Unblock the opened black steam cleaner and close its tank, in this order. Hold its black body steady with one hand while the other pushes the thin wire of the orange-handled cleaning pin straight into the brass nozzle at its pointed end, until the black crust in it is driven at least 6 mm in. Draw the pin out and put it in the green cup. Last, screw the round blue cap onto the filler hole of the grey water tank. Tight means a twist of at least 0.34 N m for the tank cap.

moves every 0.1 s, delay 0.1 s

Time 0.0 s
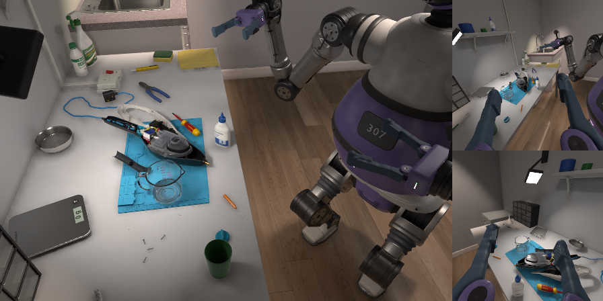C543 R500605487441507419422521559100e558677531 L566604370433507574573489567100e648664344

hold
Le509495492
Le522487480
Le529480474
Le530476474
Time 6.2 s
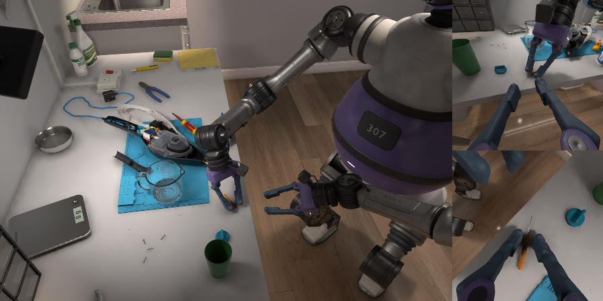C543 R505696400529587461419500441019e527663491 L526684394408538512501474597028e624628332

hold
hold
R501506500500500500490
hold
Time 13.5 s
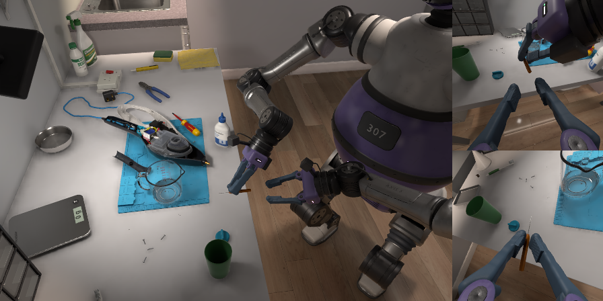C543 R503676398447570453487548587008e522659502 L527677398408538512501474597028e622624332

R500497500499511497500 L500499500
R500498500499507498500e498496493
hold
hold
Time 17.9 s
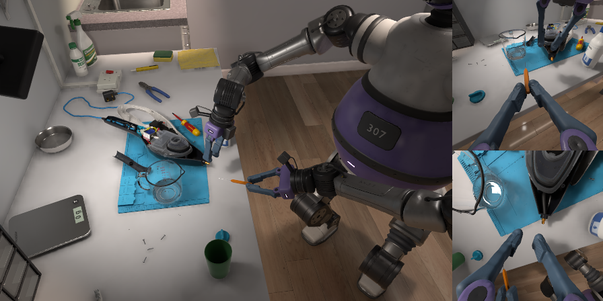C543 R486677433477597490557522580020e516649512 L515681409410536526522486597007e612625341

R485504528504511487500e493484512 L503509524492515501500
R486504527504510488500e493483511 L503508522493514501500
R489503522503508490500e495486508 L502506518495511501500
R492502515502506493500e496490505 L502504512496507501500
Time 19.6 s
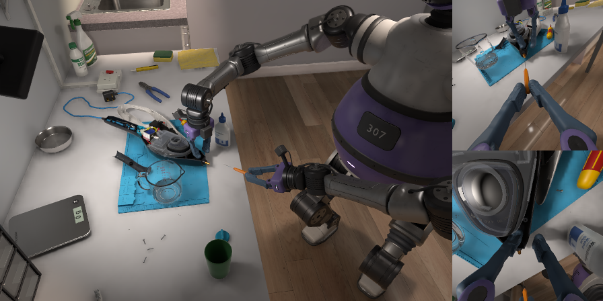C543 R478690448500600500574500567020e514643519 L515687423419539544547500588007e607626347

L483511510500499500500
L486505508
L490501506
L492500504
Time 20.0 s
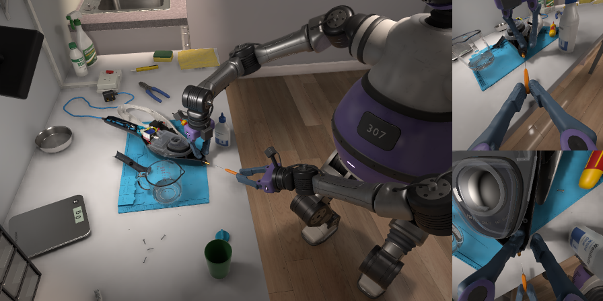C543 R478690448499600500574500567002e514643519 L507692427418539543546500589007e603632355

hold
L499500500
hold
hold
L497500501
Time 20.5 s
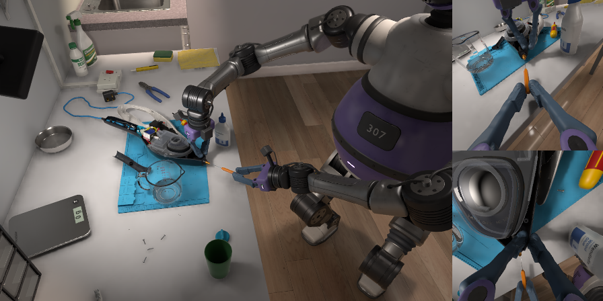C543 R478690448499600500574501567002e514643519 L506692428418539543546500589007e602632356

L494500502
L494500503
L496500503
L496500503
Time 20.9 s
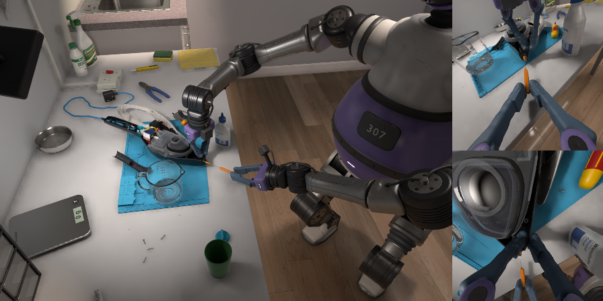C543 R478690448499600500574501567002e514643519 L504692429418539543546500589007e601632358

L495500503
L494500503
L494500503
L495500503
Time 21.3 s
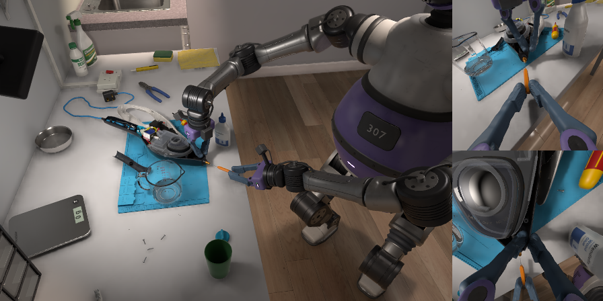C543 R478690448499600500574501567002e514643519 L502692430418539543547500588006e600633359

hold
L496499502
hold
hold
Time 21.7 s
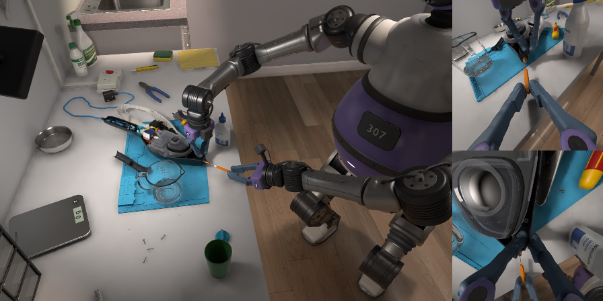C543 R478690448499600500574501567002e514643519 L502692430418539543547500588007e600633360

L501500500
L505499498
L510500495
R501499500500501499514 L514499492
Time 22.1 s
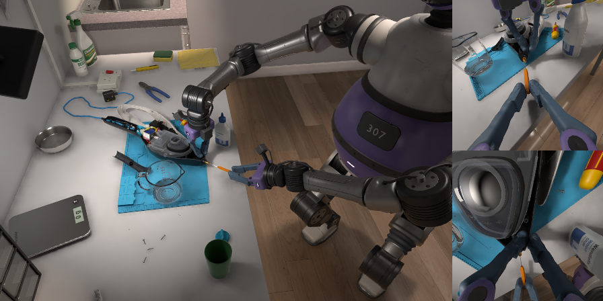C543 R478690448499600500574501567002e514643519 L503692429418539543546500589007e600632359

L518495488499501500500
L519489485497502500500
R500499500500500500500 L512485482493505499500
R499497500 L504483480488509497500
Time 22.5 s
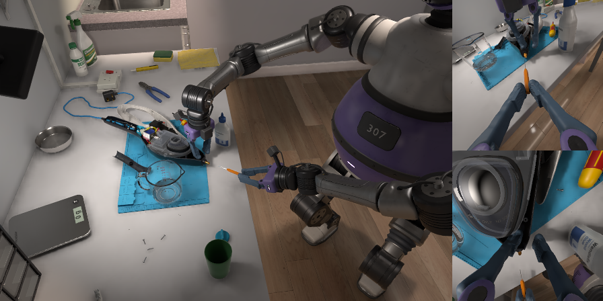C543 R478690448500600500575500566020e514643519 L511687423420541543549505587007e604624350

R499493500 L499482479485510496500
R500490500 L497482480485510497500
R500488500 L496482480485510497500
R500485500 L496482480485510497500
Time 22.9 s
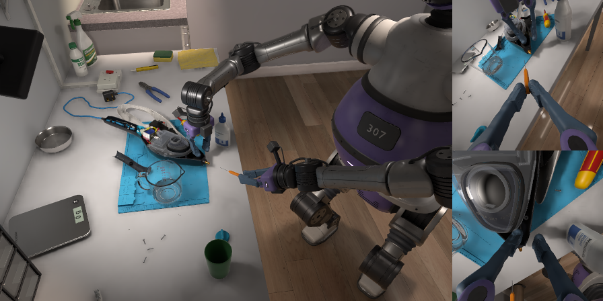C543 R478686448500600500575500566020e514642519 L510679413429555544563521575007e601601350

R500484499 L496482480484510497500
R501484497500501500500 L496482480485509497500
R502485492500503500500 L496482479485509497500
R503486487500505500500e495495488 L496483479485510497500
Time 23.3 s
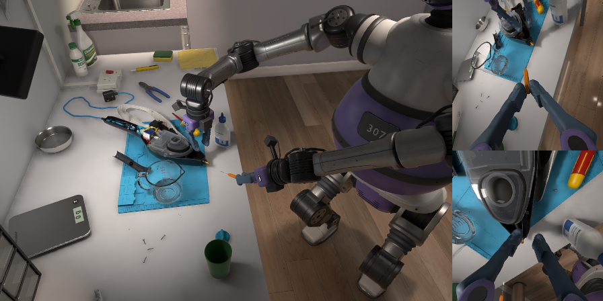C543 R478679447500600500576500565020e513640518 L509672405437566540573532561007e600588355

R504489482500507500500e493491486 L496483479485510497500
R505493479500508500500e493491485 L496484479485510497500
R505496478500509499500e494493483 L496485479485510497500
R505497477500509499500e495496481 L496486478485509497500e500490506
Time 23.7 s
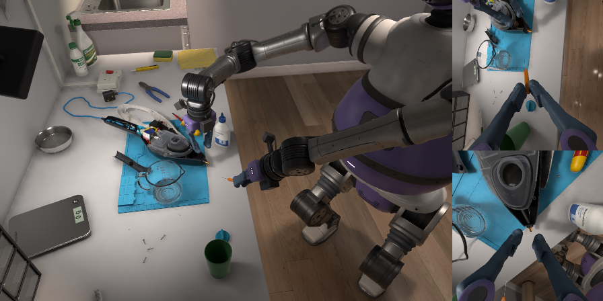C543 R480675439500600500582500557020e510637513 L507665396446578533582540540007e600578360

R506497477500508500500 L495487477485509497500e502495502
R506497477500508500500 L495488476485510497500e501500499
R505497477500509500500 L495489476485510497500e500503498
R505497477500509500500 L495490475485510498500e499506496
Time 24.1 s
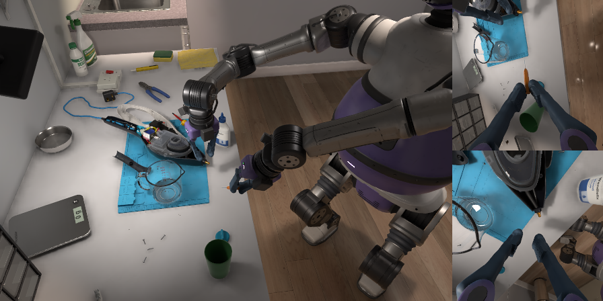C543 R483674429500600500589499545020e509637503 L505659385454586521589543517007e601575361

R506497477500509500500 L495491475485510498500e499508496
R506497477500509500500 L495492474485509497500e498510496
R505497478500508500500 L494493473485509497500e497512497
R505497478499508500500 L494495473485509497500e497511500
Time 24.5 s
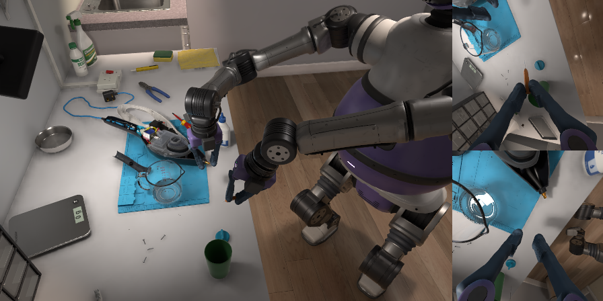C543 R485672418501600501595499532020e509637493 L503655374460591507591540494007e600579359

R506498478499509500500 L494497473485510497500e496511502
R505497478500509500500 L494496473485510498500e495509503
R504497480500507500500 L494496472485510498500e495508504
R504498483500506500500 L494496472485509497500e495511504
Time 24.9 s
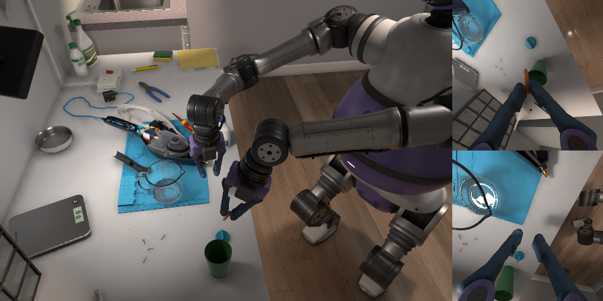C543 R488671409501600500598499520020e510636484 L501653361464593492590532471007e598584359

R503499487500505501500 L494497474486509497500
R502499490500504501500 L495498477488508498500
R502499493 L496497483491506499500
R501499496500501500500 L498499490494503499500
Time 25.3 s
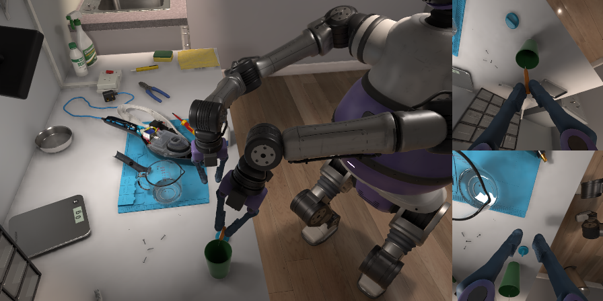C543 R489671403500600500599500513020e511636478 L498652350466591478586522455007e596588361

L499500495
L500500499499501500500
hold
hold
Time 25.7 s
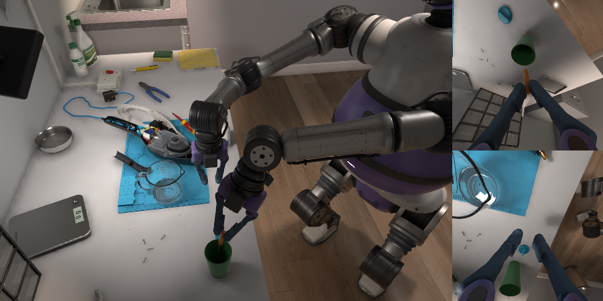C543 R489670403500600500599500512020e512635477 L498652348466591475585519451007e596588362

L499505501
L498512502
L497519504e496517500
L496523504e496520501
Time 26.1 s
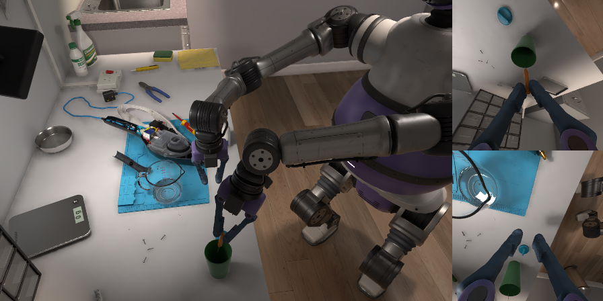C543 R489670403500600500599500512020e512635477 L497655349466591475585519451007e595590362

L496526503e495519504
L496526503e495518506
L497526504e495518506
L497525504e495519507
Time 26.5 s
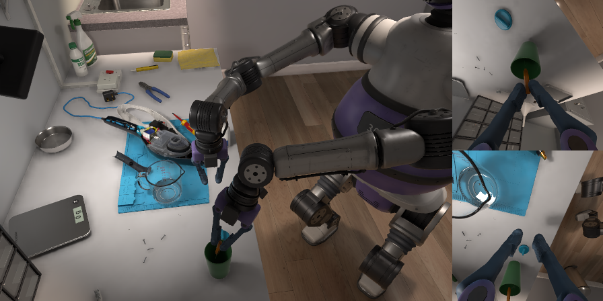C543 R489670403500600500599500512020e512635477 L495668351466591475585519452007e592601365

L497520503e495517507
L498514502e496513506
Re500503499 L499506501e499507503
L500502501500500500510
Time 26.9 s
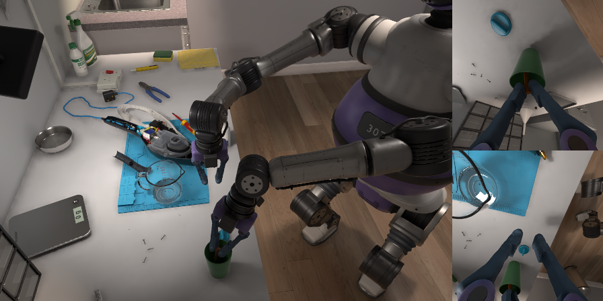C543 R489671403500600500599500512020e512636477 L495675352466591475585519452007e591606367

hold
hold
hold
hold
